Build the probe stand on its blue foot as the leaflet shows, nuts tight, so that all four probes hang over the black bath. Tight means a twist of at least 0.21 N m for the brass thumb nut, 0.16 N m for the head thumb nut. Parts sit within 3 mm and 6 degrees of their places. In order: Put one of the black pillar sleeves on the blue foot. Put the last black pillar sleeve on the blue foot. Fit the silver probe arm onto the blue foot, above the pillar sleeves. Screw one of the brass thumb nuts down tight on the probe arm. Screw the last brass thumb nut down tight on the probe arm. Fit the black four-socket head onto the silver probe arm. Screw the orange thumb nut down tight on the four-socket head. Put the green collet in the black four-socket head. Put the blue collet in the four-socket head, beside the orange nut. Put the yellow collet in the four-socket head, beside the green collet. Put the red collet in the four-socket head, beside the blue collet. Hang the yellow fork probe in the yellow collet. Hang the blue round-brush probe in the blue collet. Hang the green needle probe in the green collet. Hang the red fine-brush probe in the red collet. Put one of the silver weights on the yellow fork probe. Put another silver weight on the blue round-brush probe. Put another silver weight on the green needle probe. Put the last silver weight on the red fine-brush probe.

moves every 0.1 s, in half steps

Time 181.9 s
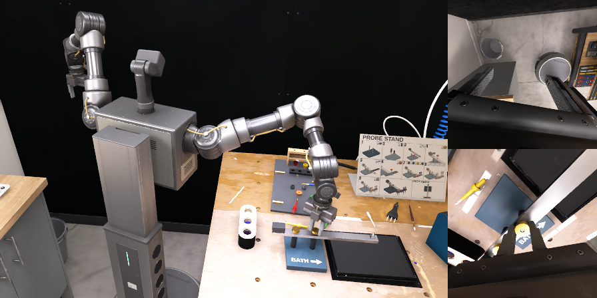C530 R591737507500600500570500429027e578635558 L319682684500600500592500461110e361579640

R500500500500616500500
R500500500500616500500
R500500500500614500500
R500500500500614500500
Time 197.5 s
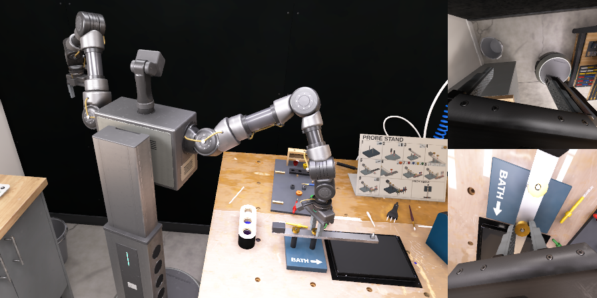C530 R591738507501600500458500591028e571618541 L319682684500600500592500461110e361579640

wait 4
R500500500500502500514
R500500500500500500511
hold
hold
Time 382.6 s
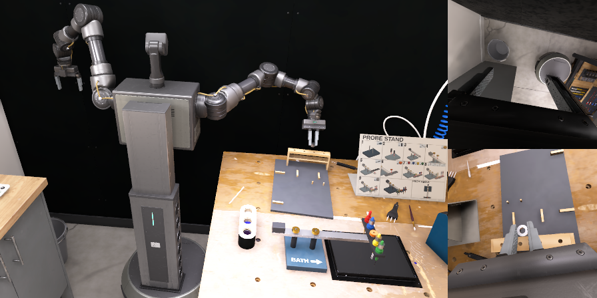C530 R617724648496582443400500507019e557648698 L292682716500600500599500487110e344579685

B500500493
R504504499 B500500491
B500500489
B500500489
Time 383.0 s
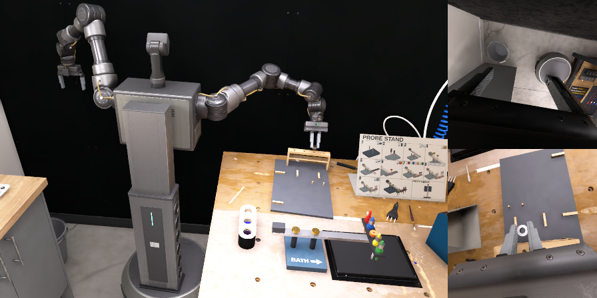C530 R618724644495582443400500509019e559648694 L295682719500600500599500484110e346579687

B500500488
B500500486
B500500484
B500500484
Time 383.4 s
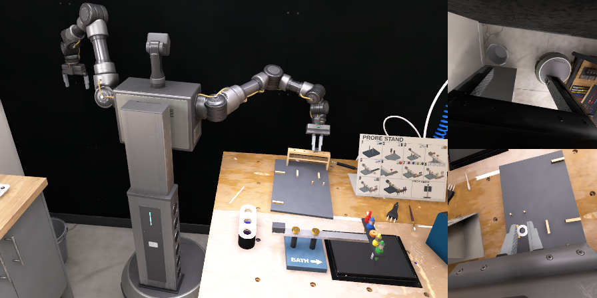C530 R619724636493582443401500513019e562648689 L299682725500600500598500480110e349579690

B500500484
B500500483
B500500482
B500500482
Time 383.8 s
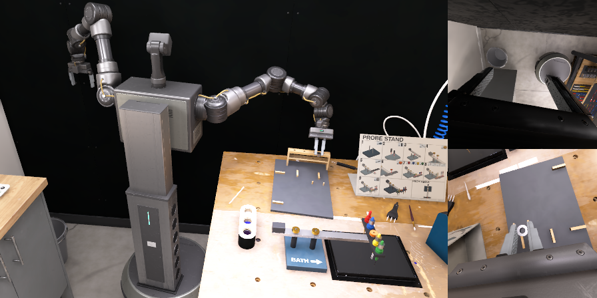C530 R619724626490582444402500518019e565648681 L305682731500600500597500475110e352579694

B500500483
B500500483
B500500482
B500500483
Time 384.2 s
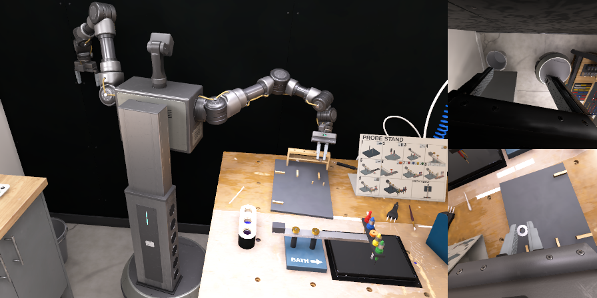C530 R619724614486582445403500524019e568648674 L311682738500600500595500470110e356579698

B500500484
B500500485
B500500485
B500500486
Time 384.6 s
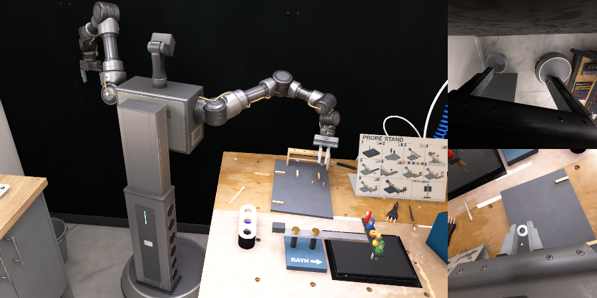C530 R619724605484582445404500529019e571648667 L317682743500600500594500465110e360579701

B500500488
B500500490
B500500491
B500500492
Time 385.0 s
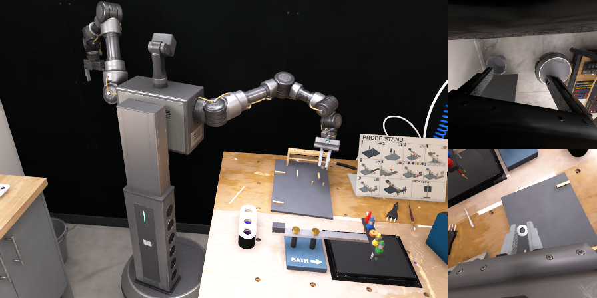C530 R618724600482582446405500531019e572648662 L321682746500600500593500463110e363579703

B500500493
B500500495
B500500497
hold
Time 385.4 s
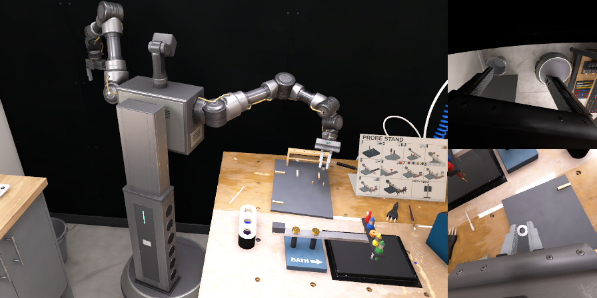C530 R618724597482582446405500533019e573648660 L322682748500600500592500461110e364579704

B500500499
B500500498
B500500496
B500500495
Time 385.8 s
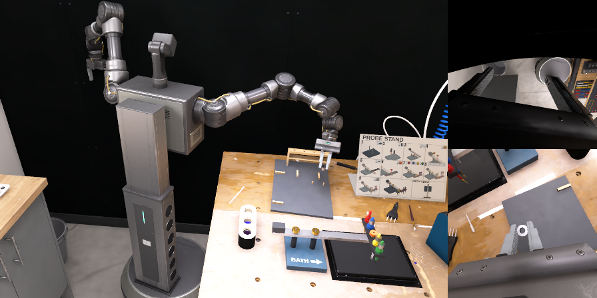C530 R618724596481582446406500533019e573648659 L323682748500600500592500461110e365579705

B500500494
B500500493
B500500492
B500500491
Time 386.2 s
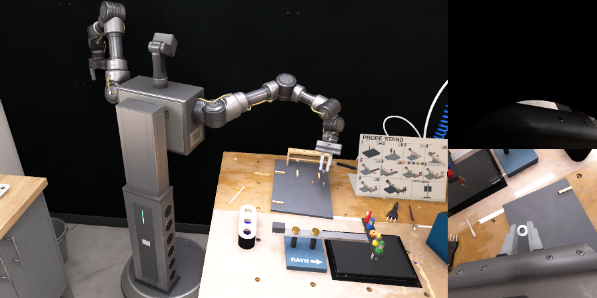C530 R617724591480582446406500535019e574648656 L326682751500600500591500459110e366579706

B500500492
B500500493
B500500494
B500500494
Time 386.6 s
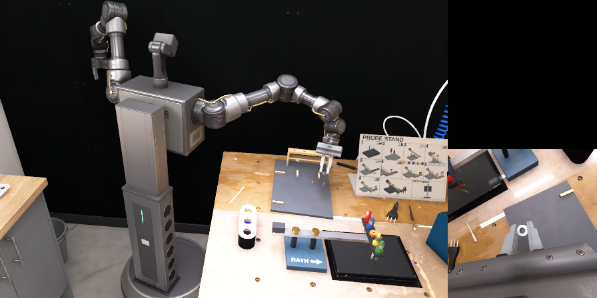C530 R617724587479582447407500537019e574648653 L329682753500600500590500457110e368579707

B500500496
B500500498
hold
hold
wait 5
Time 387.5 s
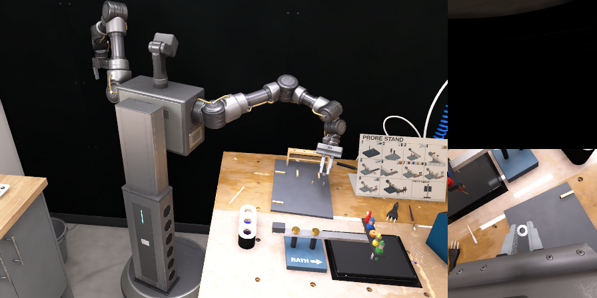C530 R616724586479582447407500538019e575648652 L330682753500600500590500456110e369578707

hold
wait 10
R507496486500498500500
R515494469500496500500
R525490447500492500500
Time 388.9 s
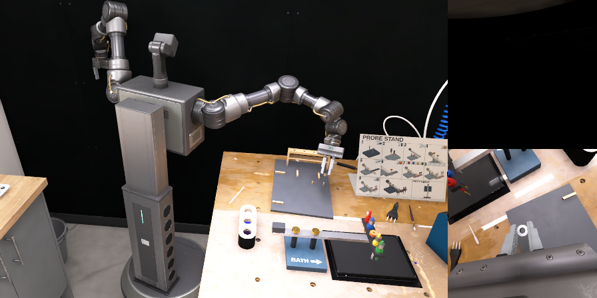C530 R618723583479582447407500537019e576648649 L330682753500600500590500456110e369578707

R535486430500490500500
R542484417500488500500
R547482410502488499500
R548482406502486499500
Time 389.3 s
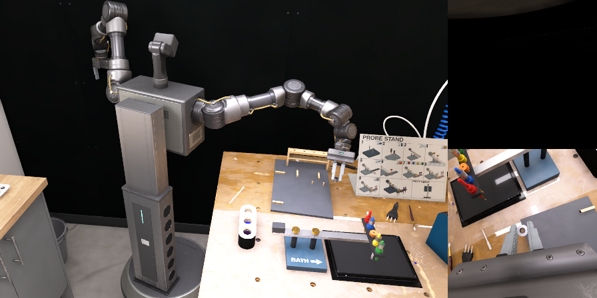C530 R626720567483582446404500529019e581649636 L330682753500600500590500456110e369578707

R548482406500486500500
R547482407499486498500
R548482406499486498500
R548482406499486498500
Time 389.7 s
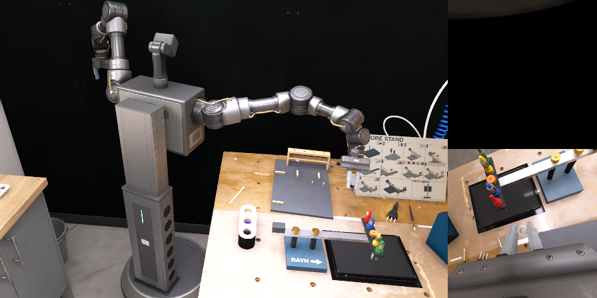C530 R636717547489582444402500519019e585649615 L330682753500600500590500456110e369578708

R545482408499488498500
R543482415499488498500
R538486425499488498500
R526502451e487532411
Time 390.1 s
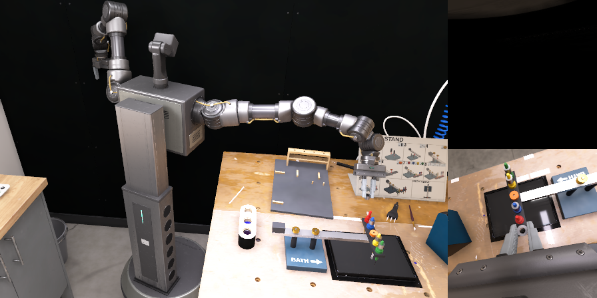C530 R645713529493582443401500511019e584651589 L330682753500600500590500456110e369578708

R513516475499496498500e492532451
R506512492e497518481
R503504500e499506496
Re501500502
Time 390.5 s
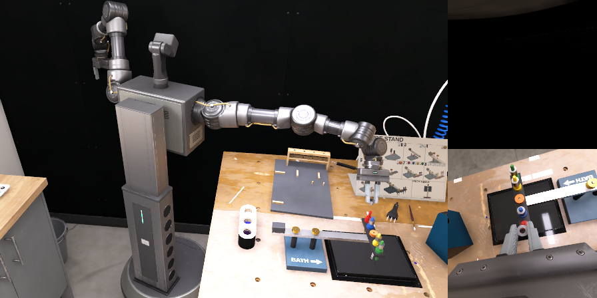C530 R647716525495582443400500509019e583655583 L330682753500600500590500456110e369578708

R500498500500500500500
R500498500
hold
R500500500
